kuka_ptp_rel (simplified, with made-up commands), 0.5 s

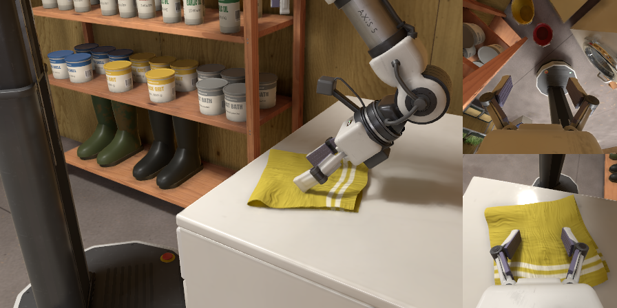R joints 75 28 38 8 -86 -4, 430 -467 864, -62 39 -68, 52 86 2, 78. L joints 115 0 95 0 -20 0, 563 248 987, 0 0 -100, 0 -100 0, 96. Torso joints 845. Camera 214 -1146 1252, 12 89 -44, 99 -16 -4

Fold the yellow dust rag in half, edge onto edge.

R: PTP_REL {A1 1.78, A2 6.19, A3 6.48, A4 10.55, A5 4.21, A6 7.08}
R: GRIP(76.7)
L: PTP_REL {A1 0.03, A2 -0.01, A3 0.05, A4 0.00, A5 0.03, A6 0.01}
